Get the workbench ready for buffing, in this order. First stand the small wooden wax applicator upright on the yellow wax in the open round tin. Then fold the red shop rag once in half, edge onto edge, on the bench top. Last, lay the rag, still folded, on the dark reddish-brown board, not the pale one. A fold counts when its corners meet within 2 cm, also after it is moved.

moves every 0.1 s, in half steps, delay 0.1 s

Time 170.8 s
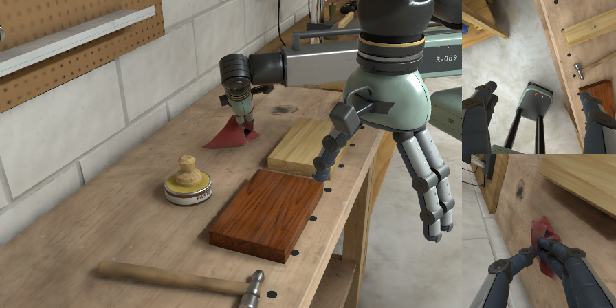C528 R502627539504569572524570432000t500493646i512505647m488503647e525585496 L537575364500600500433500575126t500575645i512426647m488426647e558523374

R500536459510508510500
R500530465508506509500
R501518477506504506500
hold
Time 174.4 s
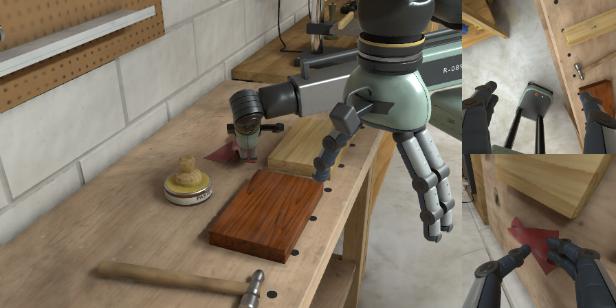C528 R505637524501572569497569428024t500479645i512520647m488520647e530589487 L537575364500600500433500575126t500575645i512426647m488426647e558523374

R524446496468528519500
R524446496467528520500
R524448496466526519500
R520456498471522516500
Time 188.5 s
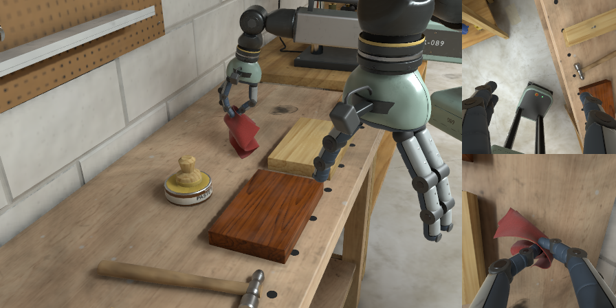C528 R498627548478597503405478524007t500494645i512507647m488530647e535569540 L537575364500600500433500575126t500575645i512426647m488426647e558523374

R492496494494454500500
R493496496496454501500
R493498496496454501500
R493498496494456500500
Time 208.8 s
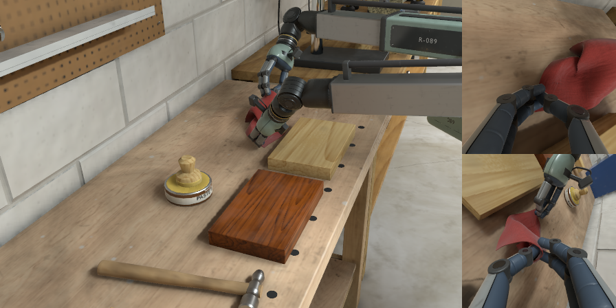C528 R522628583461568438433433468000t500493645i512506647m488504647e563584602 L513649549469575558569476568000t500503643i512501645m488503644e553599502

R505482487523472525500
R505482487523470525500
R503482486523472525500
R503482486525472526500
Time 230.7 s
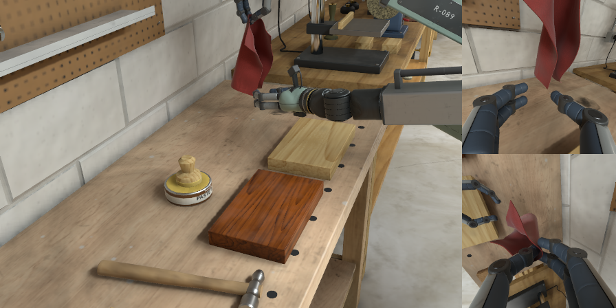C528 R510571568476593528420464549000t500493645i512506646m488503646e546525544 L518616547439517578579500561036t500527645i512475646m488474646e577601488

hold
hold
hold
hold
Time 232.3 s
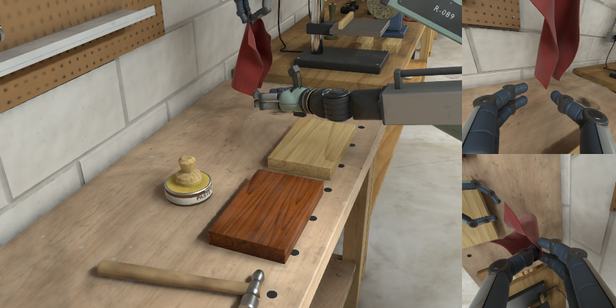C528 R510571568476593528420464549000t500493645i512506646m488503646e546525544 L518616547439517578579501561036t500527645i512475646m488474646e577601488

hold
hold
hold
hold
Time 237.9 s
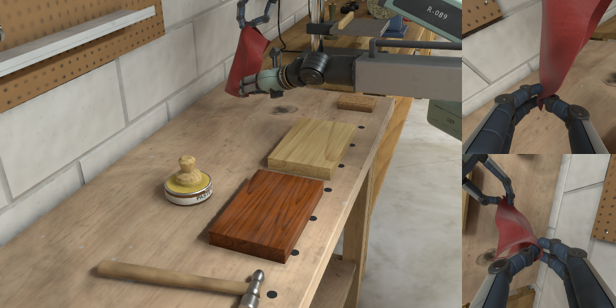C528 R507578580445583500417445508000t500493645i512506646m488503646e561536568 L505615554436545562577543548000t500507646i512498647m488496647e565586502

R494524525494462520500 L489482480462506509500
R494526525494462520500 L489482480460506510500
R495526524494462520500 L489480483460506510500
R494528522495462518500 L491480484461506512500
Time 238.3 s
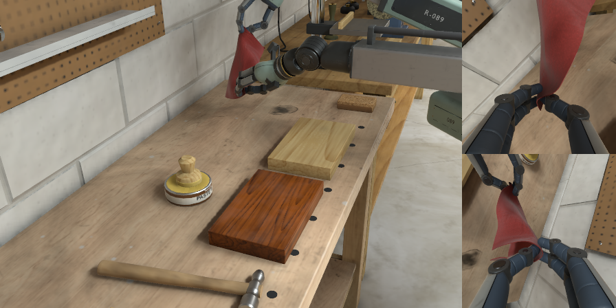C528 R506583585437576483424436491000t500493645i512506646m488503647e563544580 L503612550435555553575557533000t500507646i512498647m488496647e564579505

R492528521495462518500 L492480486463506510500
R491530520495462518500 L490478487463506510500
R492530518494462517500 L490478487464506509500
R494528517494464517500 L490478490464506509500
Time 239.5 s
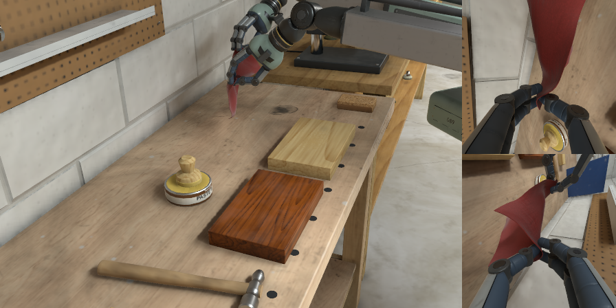C528 R502597591442555440460417462000t500493645i512506646m488504647e555566610 L498604546429567524565574486000t500506645i512497647m488497647e562565517

R496510501498488507500
hold
L500496497499500501500
hold
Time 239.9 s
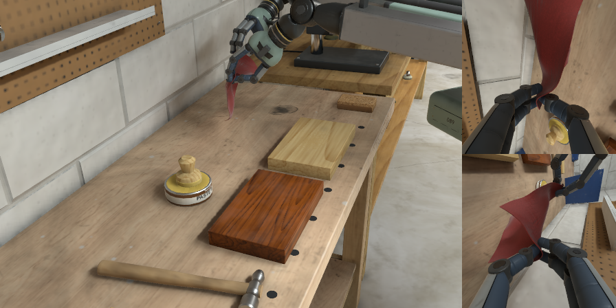C528 R501599592443553437465415461000t500493645i512506646m488504647e553568612 L498603547429567521564574481000t500506645i512497647m488497647e562564519

hold
hold
hold
hold
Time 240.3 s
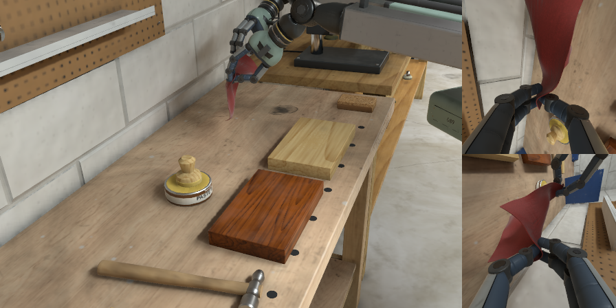C528 R501599592443553437464415461000t500493645i512506646m488504647e553568612 L498603547429567521564574481000t500506645i512497647m488497647e562564519

R500498497501498501500 L500500497
R494506497507494504500 L494508497501500504500
R487516495511488509500 L489518497504500510500
R486522497514486512500 L487524495503500511500
R492524497512486513500 L496526496503500509500
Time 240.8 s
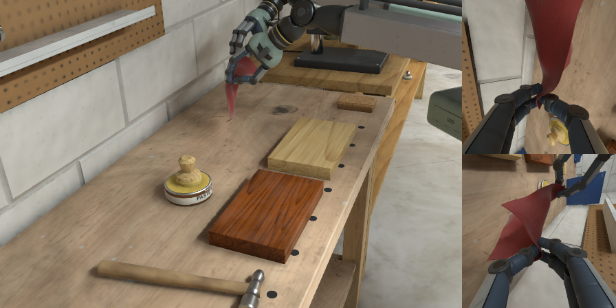C528 R500601592444554437469416456000t500493645i512506647m488504647e551570612 L497604546426564521562577482000t500506645i512497647m488497647e562568518

R506522500512486513500 L506522497
R520522501512486510500 L520522501501502501500
R535520502511488509500 L534522501500504497500
R544520503510490507500 L544522503499506496500
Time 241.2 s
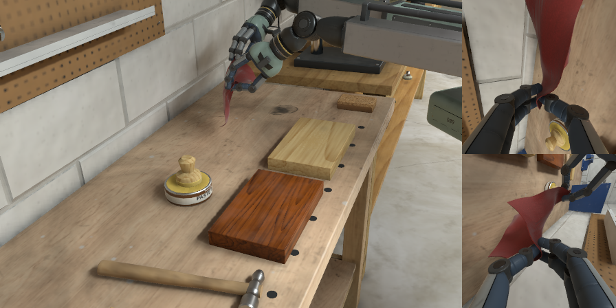C528 R501605592446554436479417448000t500493645i512506647m488504647e552573613 L498609547425562522560578482000t500506645i512497647m488497647e565572518

R548522504508490506500 L547522503497506494500
R548524504506492503500 L547524503497506494500
R547526505504494502500 L545526504497504491500
R544528505503494500500 L544530503496504490500
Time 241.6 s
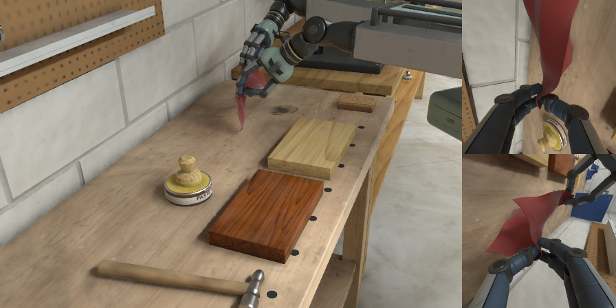C528 R509610593447555435485419443000t500493645i512506647m488504647e559577613 L506613547428565524561576479000t500506645i512497647m488497647e571575517

R544530505 L542532504496504487500
R542532504503496500500 L541534503496504487500
R542534504503496500500 L541536503496504487500
R542536504 L541536503496506490500
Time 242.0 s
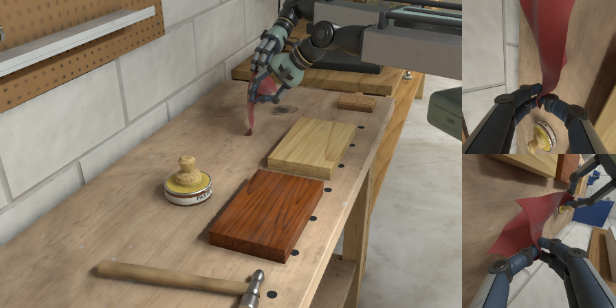C528 R517615594449556435487420442000t500493645i512506647m488504647e565581614 L513619548433570524566571476000t500506645i512497647m488497647e574577518

R542538504501496499500 L541538503496506490500
R541538503501496499500 L541538503496504490500
R538538502501496499500 L538538502495504489500
R537538504501496499500 L535538502496504490500
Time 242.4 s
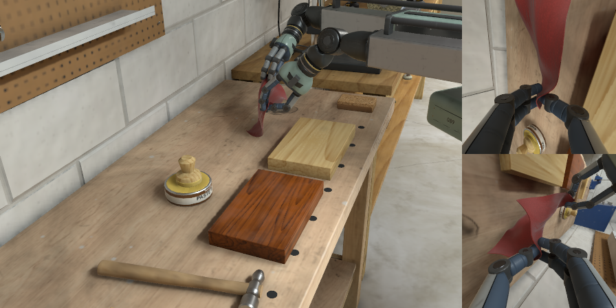C528 R524623594450557434488420441000t500493645i512506647m488504647e570587615 L521626549438575524569567473000t500506645i512497647m488497647e578581518

R537536504500498497500 L534536501496506490500
R535536502500500494500 L534536501496506490500
R530534502499502493500 L528534501496504490500
R521530502499502493500 L521530502497504491500
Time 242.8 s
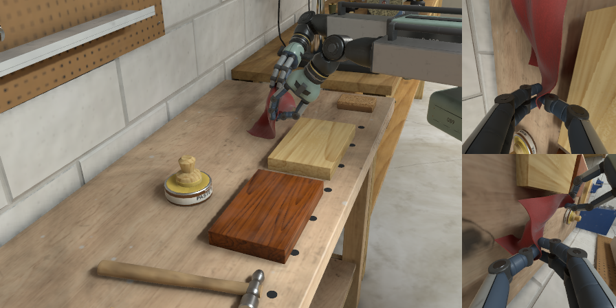C528 R530629595452557434486420441000t500493645i512506647m488504647e575592615 L527633550443579524572562469000t500506645i512497647m488497647e581585519

R511520500 L511520500
hold
R501500499
hold
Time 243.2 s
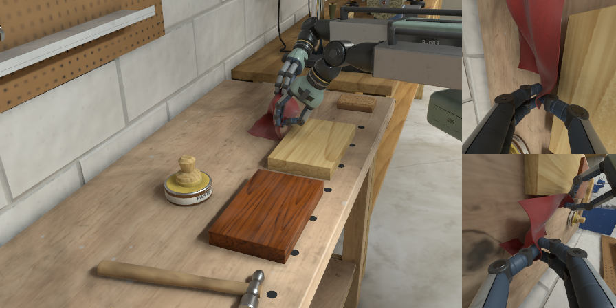C528 R532633596453558434484420442000t500493645i512506647m488504647e576594616 L529637550446581524574559467000t500506645i512497647m488497647e581586519

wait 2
Rm500504500
hold
Rm500504500
Rm500504500
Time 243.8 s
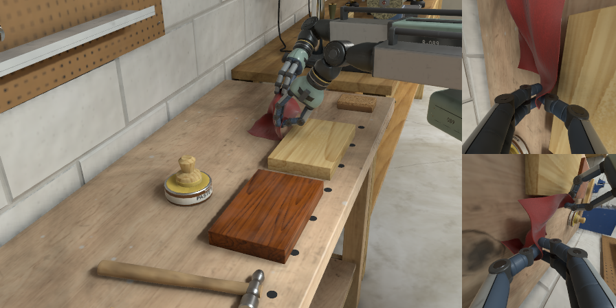C528 R532633596453558434484420442000t500494645i512507647m488508647e576594616 L529637550446581524574559467000t500506645i512497647m488497647e581586519

Rm500504499
Rm500504499
Rm500504499
Rm500504499
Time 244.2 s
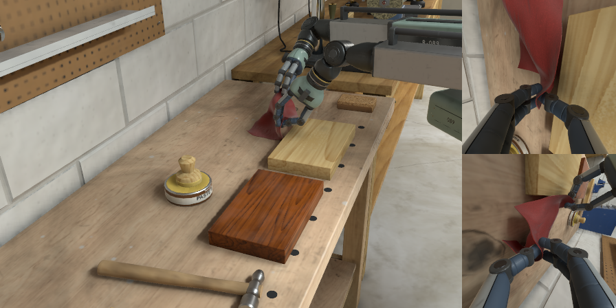C528 R532633596453558434484420442000t500495645i512507647m488512646e576594616 L529637550446581524574559467000t500506645i512497647m488497647e581586519

Rm500505500
Rm500506500
Rm500506501
Rm500507501
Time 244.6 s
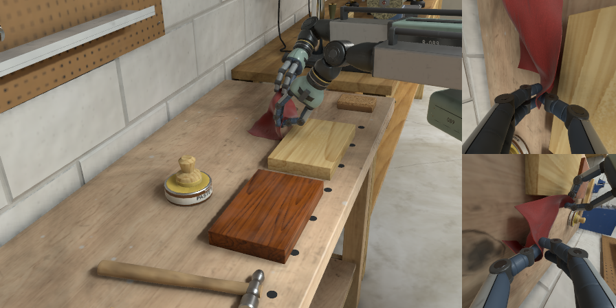C528 R532633596453558434484420442000t500495645i512507647m488518646e576594616 L529637550446581524574559467000t500506645i512497647m488497647e581586519

Rm500507501
Rm500506500
R496496498m500506500 L496498498500494503500
R489496500499498499500m500506500 L490498498501490507500
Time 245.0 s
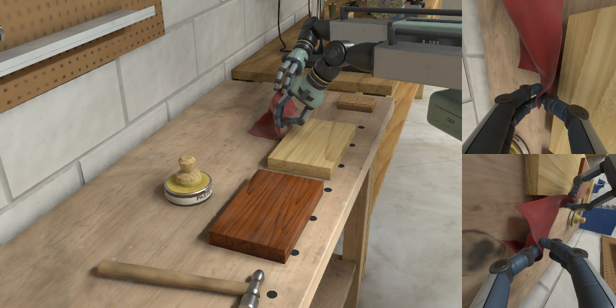C528 R532633596453558434484420442004t500495645i512507647m488525646e576594616 L529637550446580524574559468000t500506645i512497647m488497647e581586519

R483494500m500506500 L486498500501484513500
R479496498 L482498501502480514500
R476494498499500499500 L479498501502476517500
R476494498497500497500 L479498501504474518500
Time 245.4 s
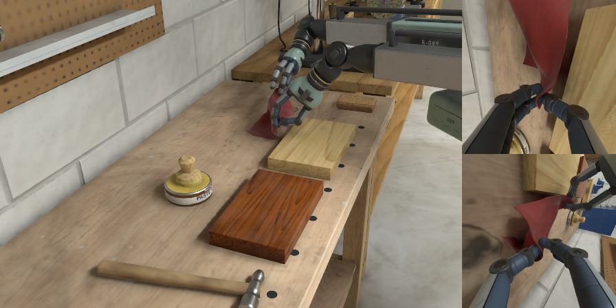C528 R529633596454558433484420442007t500495645i512507647m488530647e572594617 L526637551437576518572565477000t500506645i512497647m488497647e582589522

R475494499496500498500 L477498502504474521500
R475494499496500498500 L476498504504472521500
R472494499 L474498502504472521500
R473494498497500497500 L476498501504472518500
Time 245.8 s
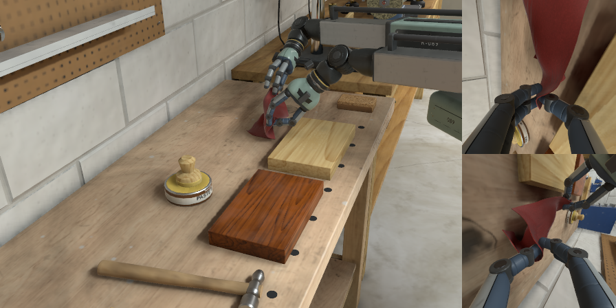C528 R524632596455557431483419444007t500495645i512507647m488531647e567594618 L521637551426567508566574490000t500506645i512497647m488497647e584593528

R475494499 L476498501504474518500
R477494499499498499500 L479498501502478517500
R480496499499498499500 L484498501502482514500
R484496498 L490498498
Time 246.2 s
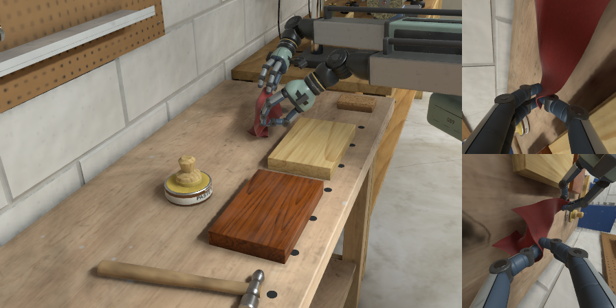C528 R520631596456557430483418445007t500495645i512507647m488531647e563594619 L517636551419559498559581500000t500506645i512497647m488498647e584597534

R490496498499500499500 L496498498501494504500
hold
hold
Lm500509496
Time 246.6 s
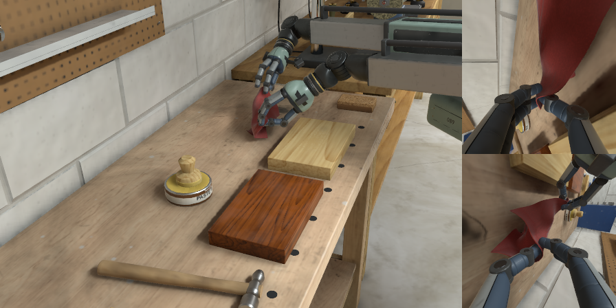C528 R519631596457556430482418445007t500495645i512507647m488531647e561594619 L517636551418557497557582502000t500506645i512497647m488498647e584598535

hold
hold
hold
hold
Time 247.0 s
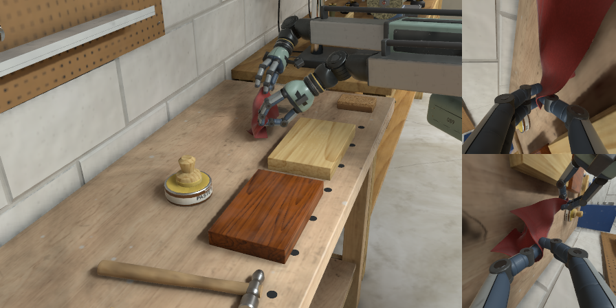C528 R519631596456556430482418445007t500495645i512507647m488531647e562594619 L517636551418558497557582502000t500506645i512497647m488498647e584598535

hold
hold
hold
R499484496500502500500 L496484496501502501500
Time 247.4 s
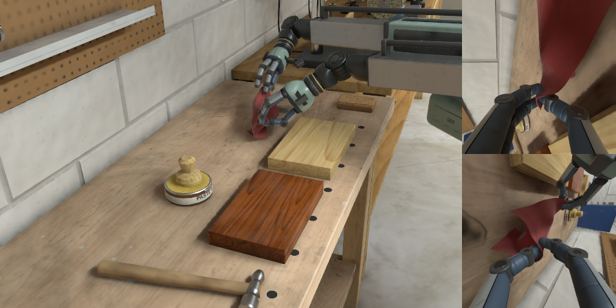C528 R519631596456556430482418445007t500495645i512507647m488531647e562594619 L517636551418558497557582502000t500506645i512497647m488498647e584598535

R499470493 L492470494501506501500
R499456493500504500500 L492456491501508501500
R499452493500504500500 L495450491500512500500
R496446493500506500500 L496444493500512500500
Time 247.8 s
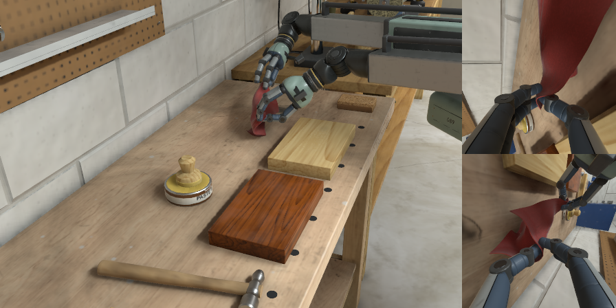C528 R519625595455556431481418446007t500495645i512507647m488531647e562589618 L515630551418557500557582500000t500506645i512497647m488498647e583593532

R492442491499506501500 L495440491500512500500
R485434490499508501500 L489432488500512500500
R478430488499508501500 L485428487500514500500
R471428486499510501500 L479426484500514500500
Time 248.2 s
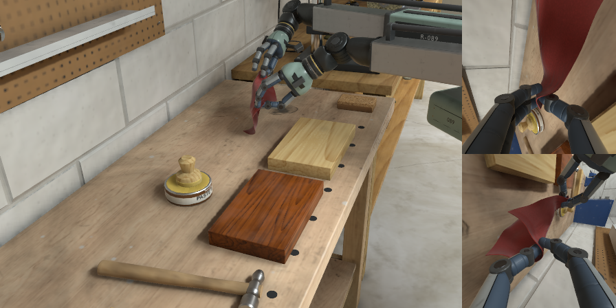C528 R516615594452556432479418447007t500495645i512507647m488531647e562580616 L514619549418557507557582495000t500506645i512497647m488498647e582584528

R464432485499510501500 L475430482500514500500
R459442483499510501500 L468438481500514500500
R454454480499510501500 L464450479500514500500
R444464476499510501500 L454460475500512500500
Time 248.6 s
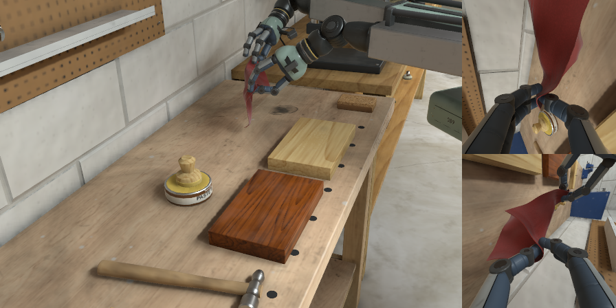C528 R510605592448555435476417449007t500495645i512507647m488531647e558572613 L509609547419557513557582490000t500506645i512497647m488497647e577574522

R433468473497510503500 L447466470501512501500
R426472468499510501500 L439470467501512501500
R423476468500510503500 L436476467501512501500
R423482468500510503500 L436482467500510503500
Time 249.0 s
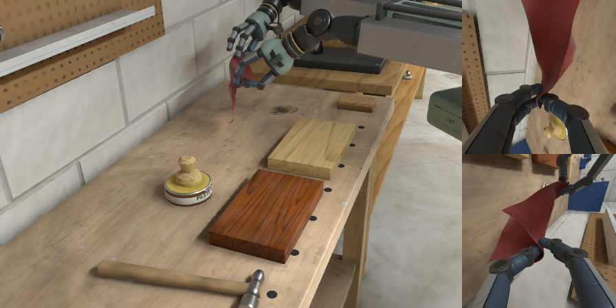C528 R497600587444554437474417451007t500495645i512507647m488531647e550569608 L499604542420557519555582486000t500506645i512497647m488497647e568570515

R427486470500510503500 L440486469500510503500
R436492473499510501500 L448492472500508503500
R443496474500510500500 L453494473501508501500
R450500476500510500500 L460500478501506501500
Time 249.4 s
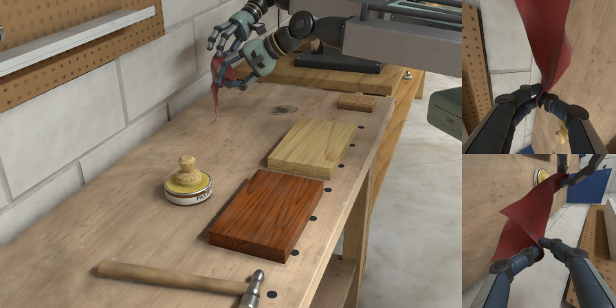C528 R485599582440553441472416453007t500495645i512507647m488531647e541568602 L489602538421556524554583484000t500506645i512497647m488497647e559569509

R453502476500508500500 L460502478501506501500
R458506479500508500500 L465506481501506501500
R461508482500508500500 L468508481
R475506488 L479508487501504501500
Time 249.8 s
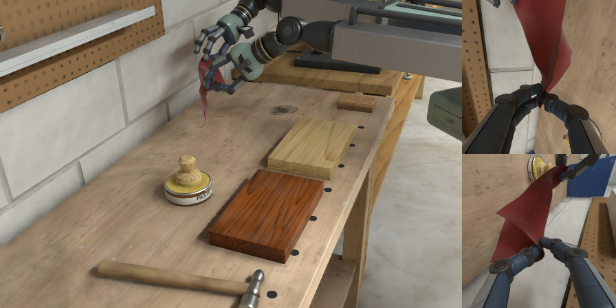C528 R477600579437553443469416455007t500495645i512507647m488531647e536569598 L482603534421555527552583482000t500506645i512498647m488497647e552571505

hold
hold
hold
hold
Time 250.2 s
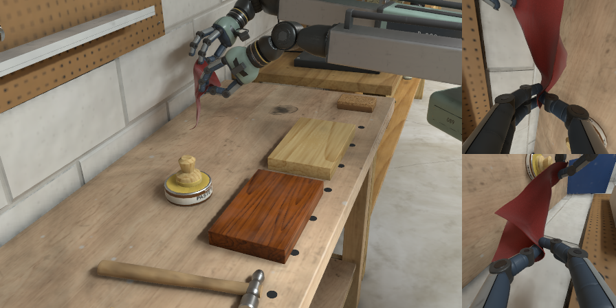C528 R475601578436553444469416455007t500495645i512507647m488531647e535569597 L481604534421555528552584482000t500506645i512498647m488497647e551572504

hold
hold
R501496499
hold
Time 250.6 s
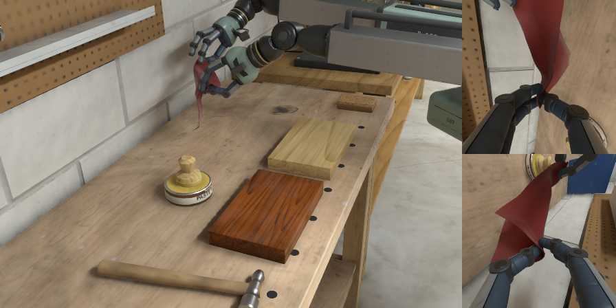C528 R475601578436553444469416455007t500495645i512507647m488531647e535569597 L481604534421555528552584482000t500506645i512498647m488497647e551572504

hold
hold
hold
hold
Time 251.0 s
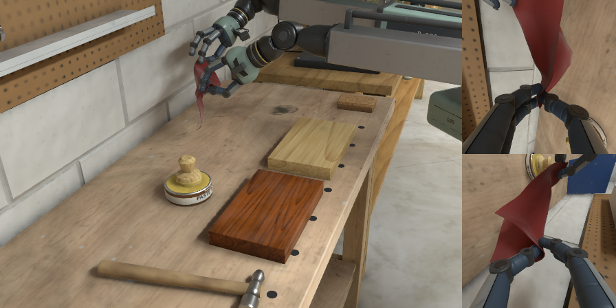C528 R476600578436553444469416455007t500495645i512507647m488531647e535569597 L481604534421555528552584482000t500506645i512498647m488497647e551572504

R501508499 L501510499
R503520500 L503522500
R506532500 L506532500
R507534502 L508532500
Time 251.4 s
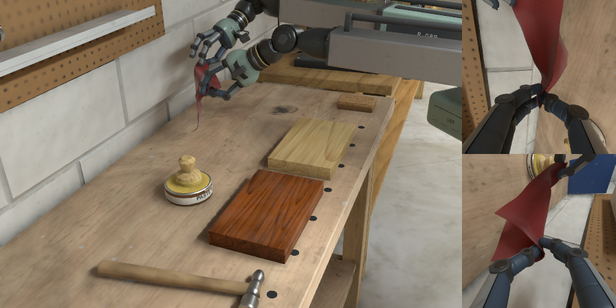C528 R476603579436553444469416455007t500495645i512507647m488531647e535572597 L481607534421555528552584482000t500506645i512498647m488497647e551574504

R511534503501498501500 L511532500500498500500
R515534505 L515532505499498499500
R522536506500494500500 L521530508499496499500
R528536509500492500500 L528530509499496496500
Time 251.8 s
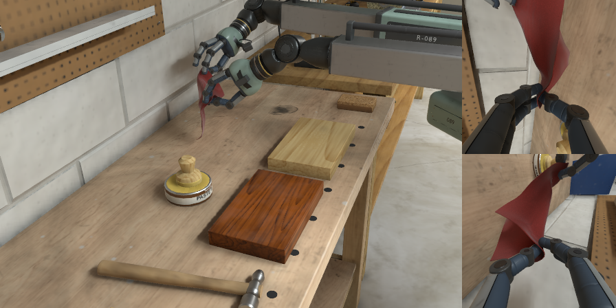C528 R478610579437553444470416455007t500495645i512507647m488531647e537578598 L484613535421555526552583482000t500506645i512498647m488497647e554579506

R531534512500492500500 L532530511499494496500
R532534514500492500500 L534530512499494493500
R535534514501490499500 L535530514497494494500
R536534515501490499500 L536530515499494493500
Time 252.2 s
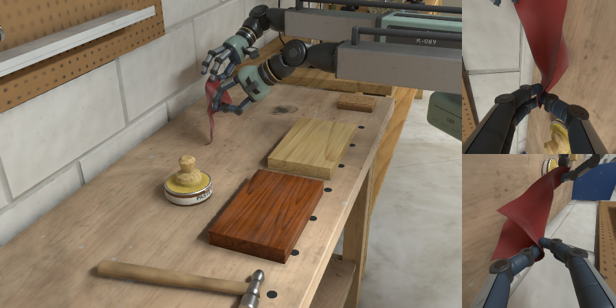C528 R484617582440553440472416453007t500495645i512507647m488531647e540583602 L489619537422558523556581483000t500506645i512497647m488497647e558583509

R538532517500490500500 L538530517499494493500
R538532517500492500500 L538528514499492493500
R539530515500490500500 L539528515497492491500
R539528515501490499500 L539528515497494491500
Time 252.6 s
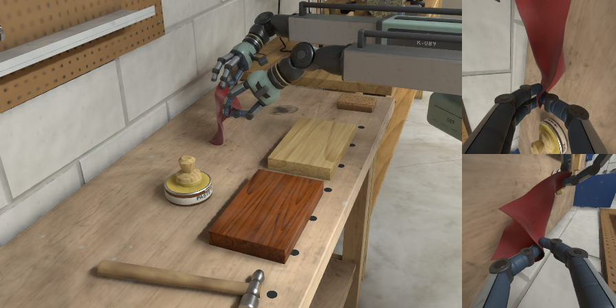C528 R490623585443553437475416452007t500495645i512507647m488531647e544588606 L496624540424562519560579485000t500506645i512497647m488497647e563586514

R539528515501488499500 L541526517496494490500
R539526515503490497500 L541526517497494489500
R541524517503490497500 L542524515497494489500
R541520517501490499500 L541522514499494490500
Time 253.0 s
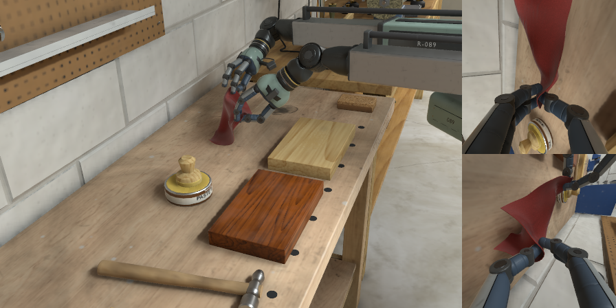C528 R497628588448554434477417449007t500495645i512507647m488531647e547592610 L503630543427567515565575486000t500505645i512497647m488497647e567587518

R539518515501488499500 L541522517499494490500
R539516515501490499500 L539522515499494490500
R539516515501490499500 L539522515499494490500
R538514514501490499500 L538520514499494490500
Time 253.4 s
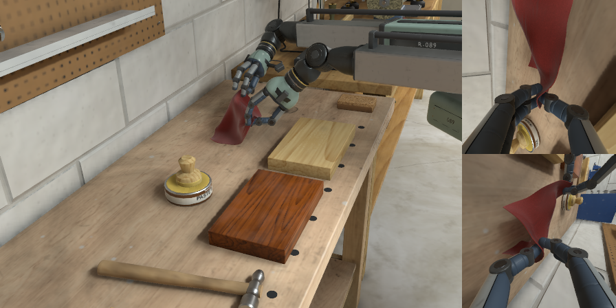C528 R504631591452555431480417447007t500495645i512507647m488531647e551595614 L510634546430571512570571488000t500505645i512497647m488497647e572589522

R536512515501490499500 L538516514499494490500
R535510514503490497500 L535514514499494490500
R535508514503492497500 L535512514499496490500
R534506512501492499500 L532512514499496490500
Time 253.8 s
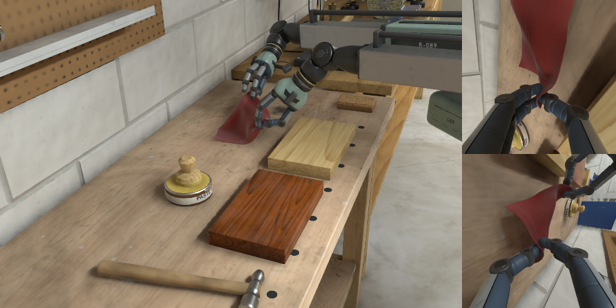C528 R511634593457556429482418445007t500495645i512507647m488531647e554596618 L516637549434575510574566490000t500505645i512497647m488497647e575589526

R532504514503492500500 L532510511497496489500
R531504512503492500500 L531508512497496489500
R529502511503492500500 L531504512497496489500
R528500509501494499500 L527502511499498490500
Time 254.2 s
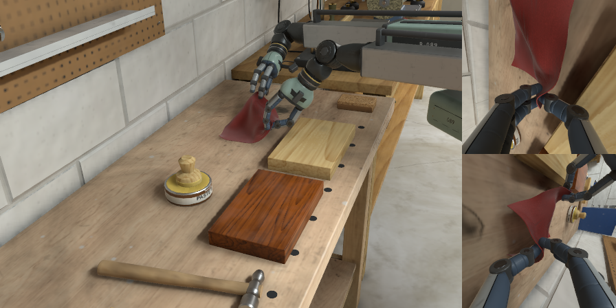C528 R516635596460557428485419444007t500495645i512507647m488531647e557597620 L522639551439579507578561491000t500505645i512497647m488497647e577589529

L518502505499498493500
R508498503 L508500500
hold
hold
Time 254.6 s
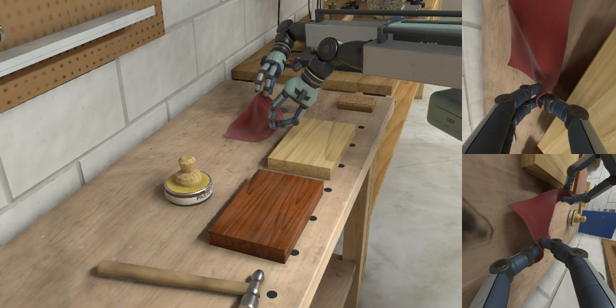C528 R519635597462558428485419443007t500495645i512508647m488531647e558597621 L524639552441581506580559491000t500505645i512497647m488497647e578588531

hold
L499496499t500490495
L499494499t500496497i500503497m500503497
L500492497t500507500i500492499m500492499
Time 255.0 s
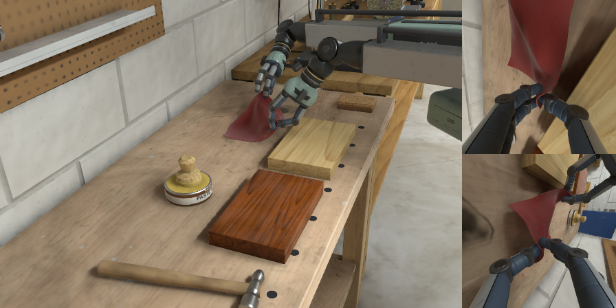C528 R519635597462558428485419443007t500495645i512508647m488531647e558597622 L524639552441581506580559491000t500505645i512497647m488497647e578588531

L501492499t500513500i500485499m500485499
L503490497t500515501i500485500m500484500
L504488499i500488500
L507486496t500504500i500495500m500495500
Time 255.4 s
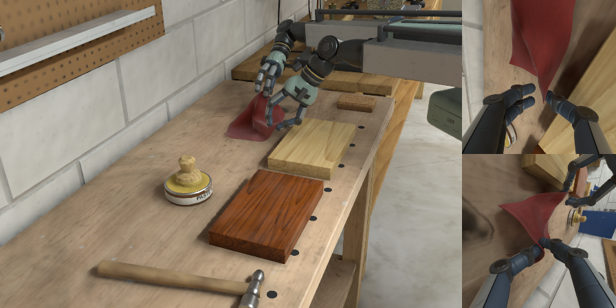C528 R519635597462558428485419443007t500495645i512507647m488531647e558597622 L525638552441581506580559491019t500519645i512483646m488483646e578587531

L511484495i500499500m500499500
L521476491
L532466484
L533460471501496499500
